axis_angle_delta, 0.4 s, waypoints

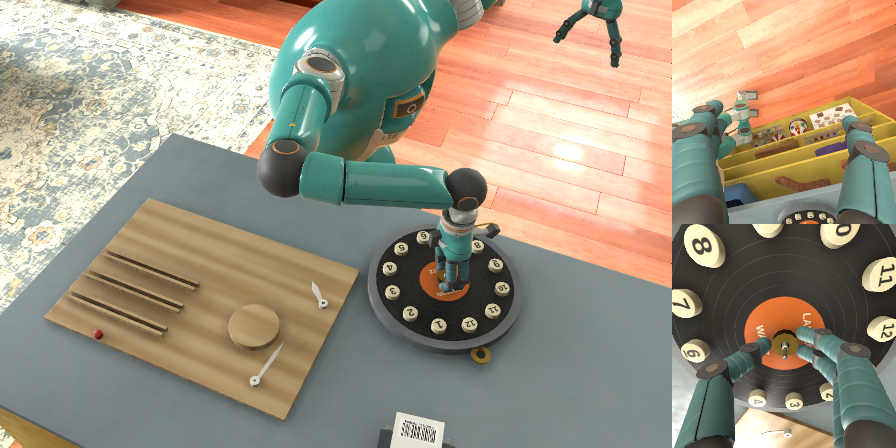R 514 -286 45, 0 0 -100, 86 -51 0, 27, tips 0 -23 146, 12 22 147, -12 22 147. L 370 382 185, 0 1 -100, 100 -2 0, 126, tips 0 75 145, 12 -74 147, -12 -74 146. Base. Camera 870 -916 986, -48 45 -75, 69 73 0

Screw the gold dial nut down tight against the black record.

right position: 0.0 -0.2 0.1; rotation: 0.00 0.00 1.00 52.3; gripper: 2.7; thumb: 0.0 0.0 0.0; index: 0.0 0.0 0.0; middle: 0.0 -0.1 0.0
left position: 0.0 0.0 0.0; index: 0.0 0.1 0.0; middle: 0.0 0.0 0.0
base: 0.0 0.0 0.0
